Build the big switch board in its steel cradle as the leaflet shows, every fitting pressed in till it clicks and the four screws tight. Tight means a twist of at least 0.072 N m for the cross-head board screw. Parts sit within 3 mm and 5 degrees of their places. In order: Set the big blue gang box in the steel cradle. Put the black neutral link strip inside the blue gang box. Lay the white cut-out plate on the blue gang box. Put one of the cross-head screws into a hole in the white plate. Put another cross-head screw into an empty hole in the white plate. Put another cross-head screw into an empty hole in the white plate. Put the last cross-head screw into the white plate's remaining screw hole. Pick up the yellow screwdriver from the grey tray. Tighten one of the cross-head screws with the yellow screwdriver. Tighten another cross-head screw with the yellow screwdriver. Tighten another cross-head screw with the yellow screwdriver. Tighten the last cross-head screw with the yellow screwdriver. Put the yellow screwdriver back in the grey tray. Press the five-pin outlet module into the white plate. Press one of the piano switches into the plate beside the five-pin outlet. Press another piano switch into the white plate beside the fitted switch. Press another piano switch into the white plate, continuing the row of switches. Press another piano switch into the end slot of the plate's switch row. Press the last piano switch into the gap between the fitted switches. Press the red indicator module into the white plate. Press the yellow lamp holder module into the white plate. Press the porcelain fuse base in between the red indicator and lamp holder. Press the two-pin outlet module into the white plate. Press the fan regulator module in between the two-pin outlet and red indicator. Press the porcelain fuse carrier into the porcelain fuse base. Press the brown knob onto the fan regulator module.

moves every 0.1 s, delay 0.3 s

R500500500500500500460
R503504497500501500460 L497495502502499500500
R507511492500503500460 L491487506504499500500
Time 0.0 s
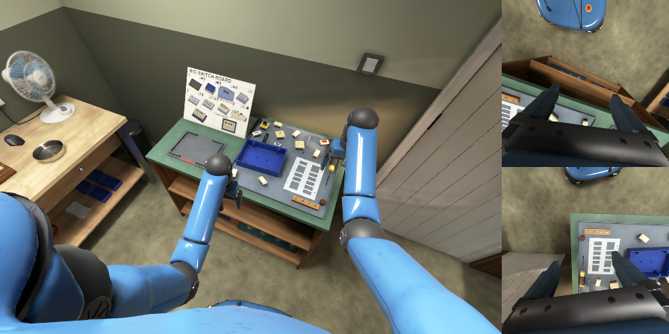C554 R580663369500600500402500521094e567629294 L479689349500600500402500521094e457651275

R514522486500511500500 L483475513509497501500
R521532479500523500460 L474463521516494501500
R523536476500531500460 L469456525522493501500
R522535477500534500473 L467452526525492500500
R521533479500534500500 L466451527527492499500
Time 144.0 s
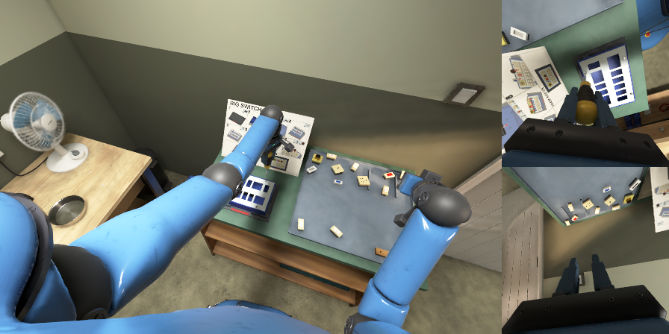C554 R618634339538562568413500549026e566651248 L520682395500600500430500429030e485613323

L500505500500489500500
L500505500
L500505500501504500500
L500506501501523500500
L500506502500543500500
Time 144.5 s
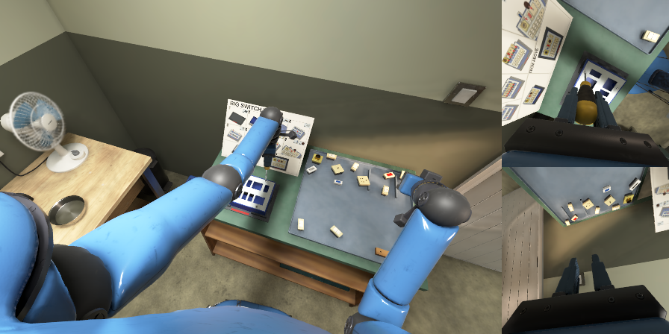C554 R618634339538562568413500549026e566651248 L520683394500600499495499400030e485613323

L500506502500551500500
L500506502500553499500
L501506501500554499500
L501506501500554500500
L502506500500554500500
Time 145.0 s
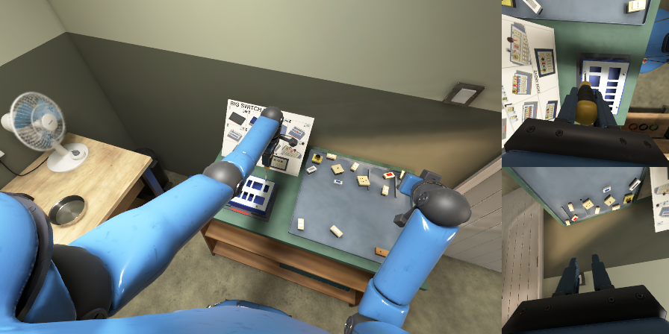C553 R618634340538562568413500549026e566651248 L520683395500600500445500416030e485612325

L501506500500554499500
L501506500500554499500
L502506500500554499500
L502506499500554500500
L502506499500553500500
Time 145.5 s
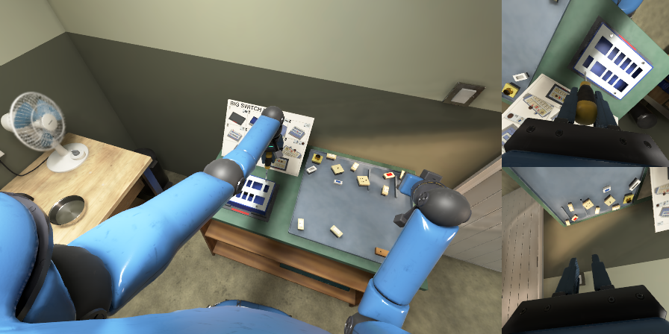C553 R618634340538562568413500549026e566651248 L520683395499600500400499502030e486611325

L501506499500554499500
L501506498499554499500
L501506498500554500500
L500506497500554500500
L499506498500554500500
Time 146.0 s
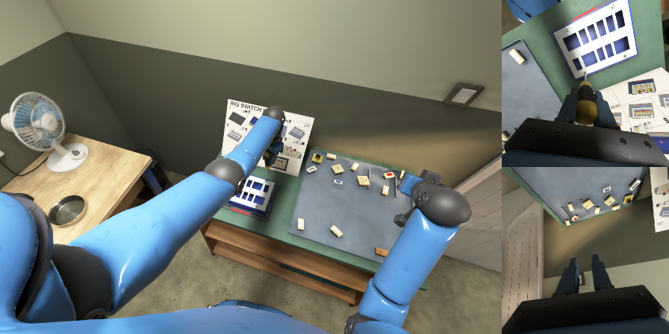C553 R618634340538562568413500549026e566651248 L521683395500600500449500586030e486610325

L499506498499554500500
L499506498499554500500
L499506498500553500500
L498506498500553500500
L498506498500554500500
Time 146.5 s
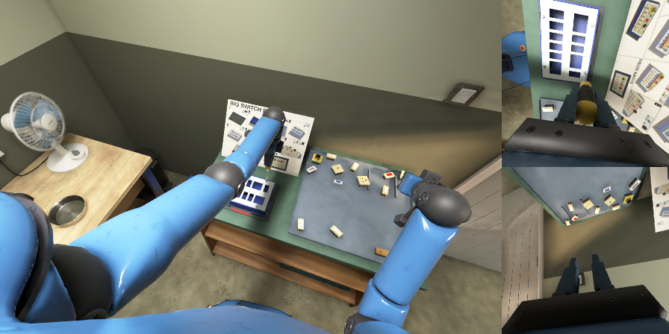C553 R618634340538562568413500549026e566651248 L521683395500600500546500589030e486612324

L498506499500554500500
L498506499500550500500
L498506500500532500500
hold
hold
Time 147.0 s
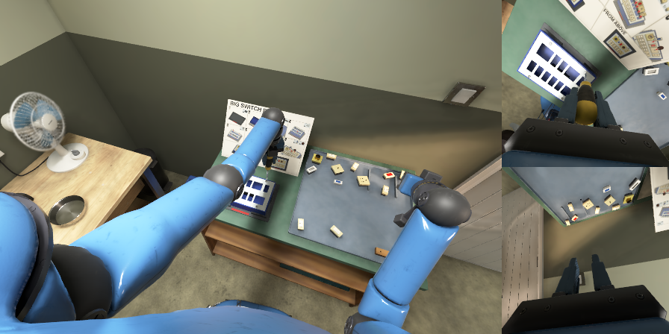C553 R618634340538562568413500549026e566651248 L521683394500600500600500508030e486613323

hold
L500505500500496500500
L500503500500492500500
L500496500500493500500
L500490500500494500500
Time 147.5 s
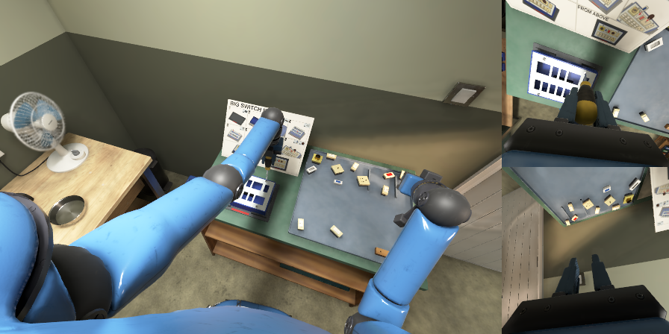C553 R618634340538562568413500549026e566651248 L521683394500600500598500481030e485614323

L500490500500480500500
L500495499500463500500
L501498499500453500500
L501499500500448501500
L501499501500445501500
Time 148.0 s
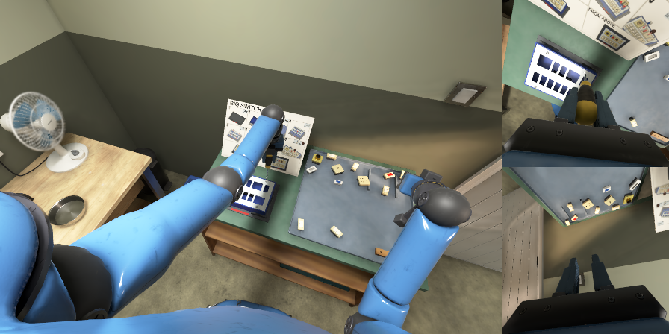C554 R618634339538562568413500549026e566651247 L521680393500600500600500503030e485615322

L501498502500445500500
L501498502500445500500
L500498501500444500500
L499498500500445500500
L499499500500445500500
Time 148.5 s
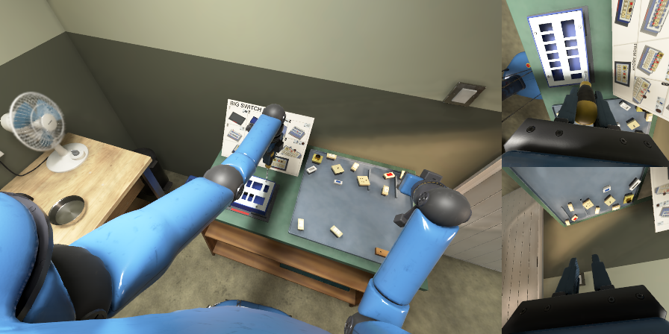C554 R618634339538562568413500549026e566651248 L521680394500600500552500585030e486613323

L499499501500445500500
L499498501500445500500
L499498501500445500500
L499499500500445500500
L498498500500445500500
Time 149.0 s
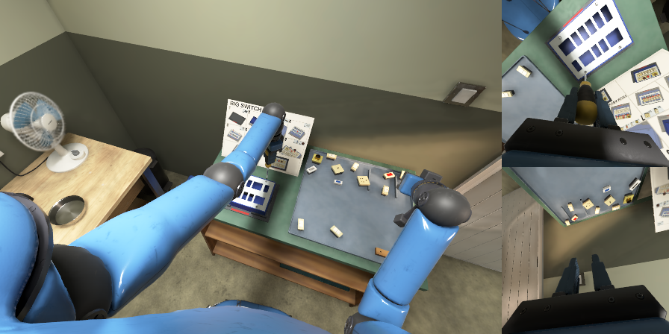C554 R618634339538562568413500549026e566651248 L521679395500600500451500587030e486612323

L498498500500445500500
L498499499500445500500
L499499499500444500500
L499498499500444500500
L499498499500445500500
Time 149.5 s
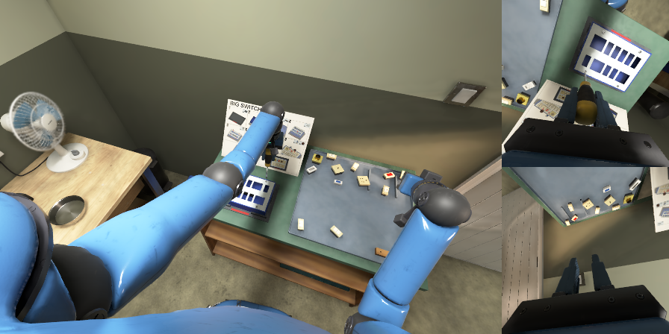C554 R618634339538562568413500549026e566651248 L520679395500600500400500500030e485612323

L499499498500446500500
L500498498501448500500
L500498499501459500500
L500499499500472500500
L500500499500486500500
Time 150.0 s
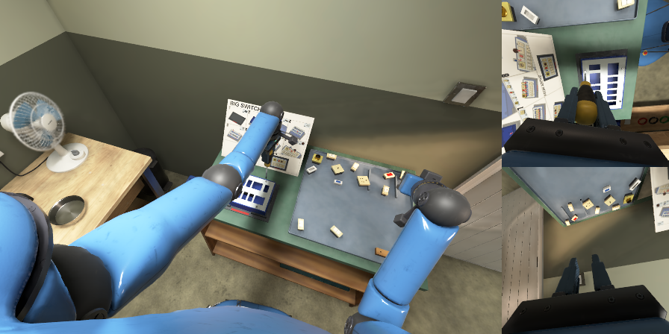C554 R618634339538562568413500549026e566651248 L520678394500600500451500413030e485614323

L500500500500496500500
hold
hold
hold
hold
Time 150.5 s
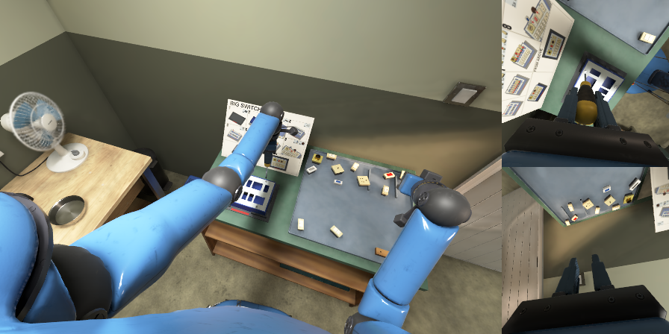C554 R618634339538562568413500549026e566651248 L520678394500600500495500400030e484615322

hold
L500502499
L500505499500499500500
L501507499
L501506500500500500500
L501506500
L500506500
L500505500
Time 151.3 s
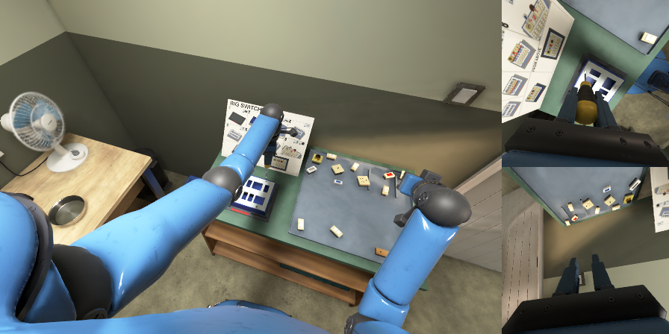C554 R618634339538562568413500549026e566651248 L520680394500600500496500400030e485615322

L500505500
L500504500
L500503499500504500500
L500504500500523500500
L500504500500542500500
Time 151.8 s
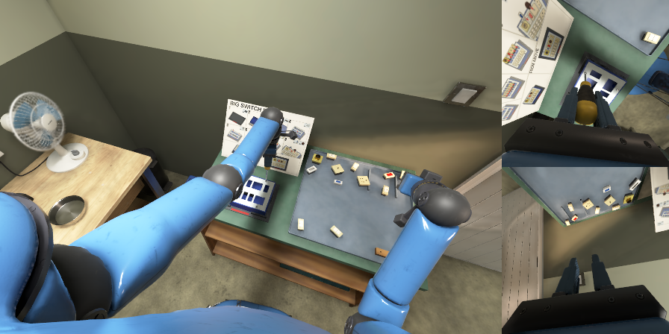C554 R618634339538562568413500549026e566651248 L520684394500600500496500400030e485614323

L500503501500551500500
L500503501500553500500
L500503500500553500500
L500503500500553500500
L500503500500553500500
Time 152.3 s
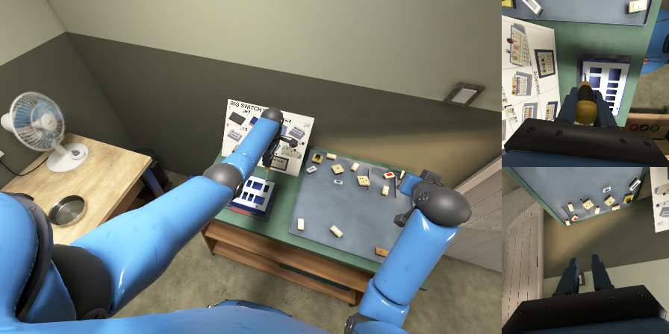C553 R618634340538562568413500549026e566651248 L520684394500600500445500417030e485613324

L500503500500553500500
L500503500500553500500
L500503500500553500500
L500503500500553500500
L501503500500553500500
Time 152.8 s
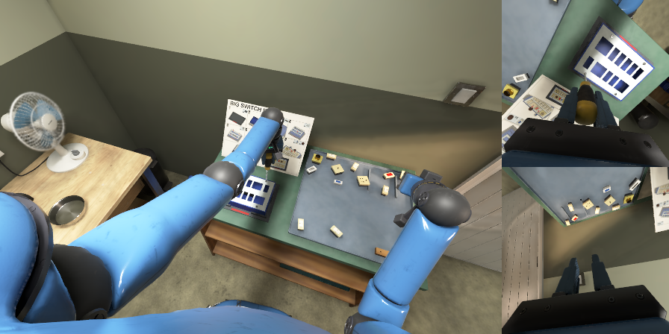C553 R618634340538562568413500549026e566651248 L520684395500600500400500503030e486612324

L501503499500553500500
L500503499500553500500
L500503499500553500500
L500503499500553500500
L500503499500553500500
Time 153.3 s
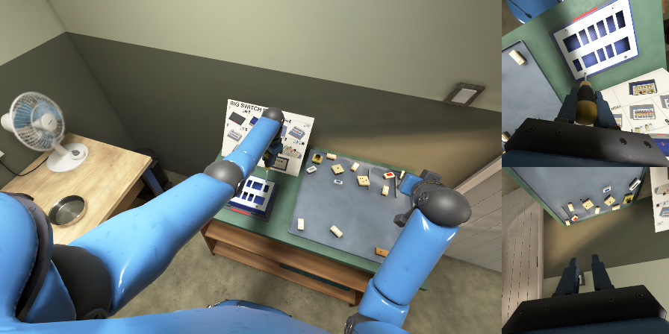C553 R618634340538562568413500549026e566651248 L521684395500600500449500586030e486611324

L500503499500554500500
L500503499500553500500
L500503499500553500500
L499503499500553499500
L499503499500553499500
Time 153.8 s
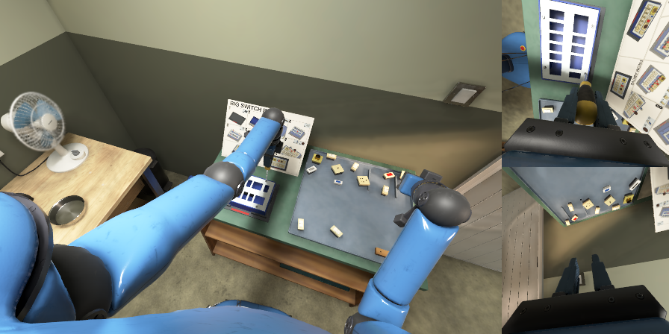C553 R618634340538562568413500549026e566651248 L521684394500600500546500589030e486612324

L499503499500553500500
L500503499500550500500
L500503499500531500500
L500503500500511500500
hold
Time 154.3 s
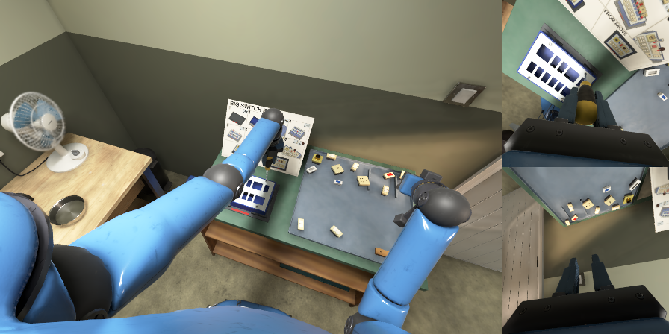C553 R618634340538562568413500549026e566651248 L521684394500600500600500508030e486613323

hold
L499498499500495500500
L500494499500488500500
L500494500499470500500
L500497500500452500500
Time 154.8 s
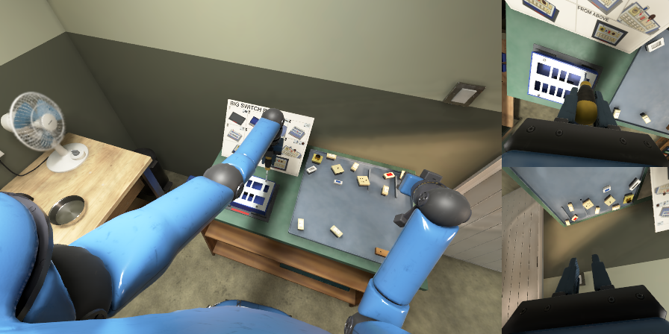C553 R618634340538562568413500549026e566651248 L521684394500600500598500480030e486613323

L500498500500445500500
L501499500500444500500
L501499501500444500500
L500500500500444500500
L500499500500443500500
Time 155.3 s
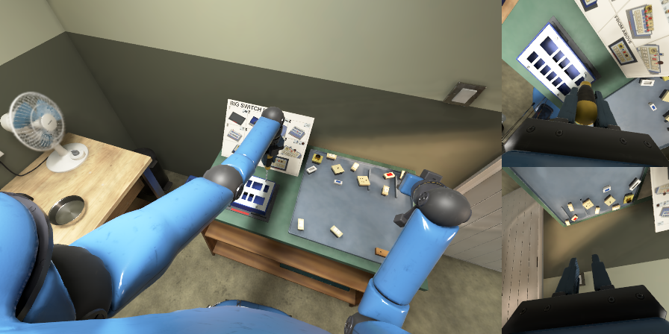C554 R618634339538562568413500549026e566651248 L520683394500600500589500545030e485614323

L499499500500444500500
L499499500500444500500
L500500500500443500500
L500500500500443500500
L499499501500444500500
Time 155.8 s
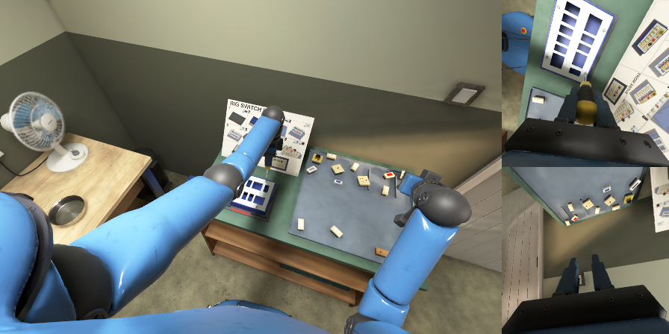C554 R618634339538562568413500549026e566651248 L521682394500600500503500600030e485613323

L499499500500444500500
L499499500500443500500
L499500499500443500500
L499499500500444500500
L500499499500444500500
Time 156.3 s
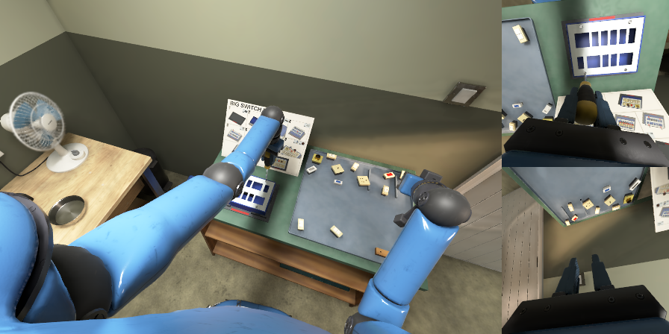C554 R618634339538562568413500549026e566651248 L520682394500600500413500549030e485613323

L500499499500443500500
L500500499500444500500
L499499499500444500500
L499499499500443500500
L500500499500447500500
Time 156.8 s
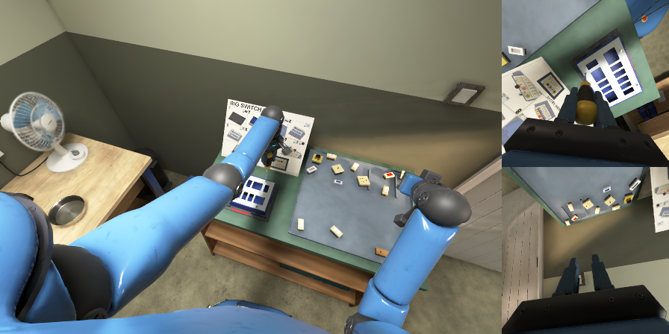C554 R618634339538562568413500549026e566651248 L520682394500600500416500445030e485613323

L500502500501468500500
L500505500501489500500
L500506500
L500504500500504500500
L500504500500523500500
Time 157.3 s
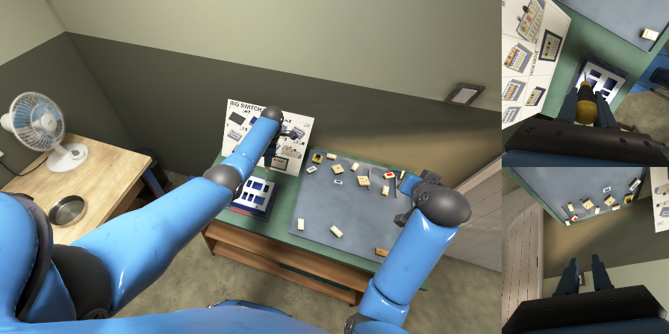C554 R618634339538562568413500549026e566651248 L520683394500600500493500400030e485614323

L500504500500543500500
L500503501500551500500
L500503501500553500500
L500503500500553500500
L500503500500554500500
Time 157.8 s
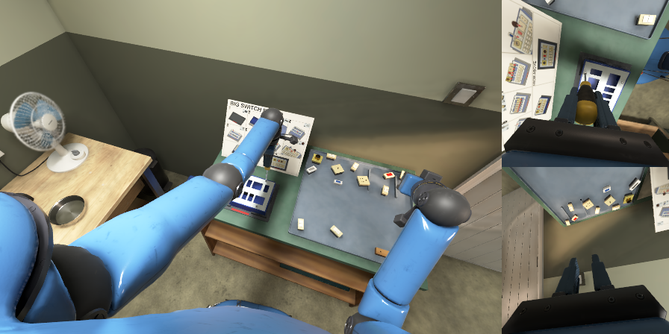C553 R618634340538562568413500549026e566651248 L520684394500600500463500407030e485613324

L500503500500554500500
L500503500500553500500
L500503500500553500500
L501503500500554500500
L501503500500554500500
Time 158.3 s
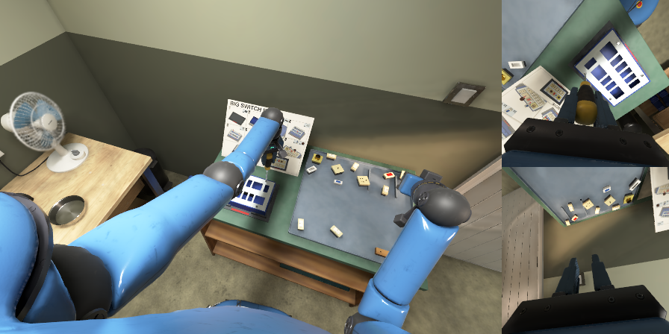C553 R618634340538562568413500549026e566651248 L520684395500600500402500482030e486612324

L501503500500554500500
L500503499500553500500
L500503499500553500500
L500503499500554500500
L500503499500554500500
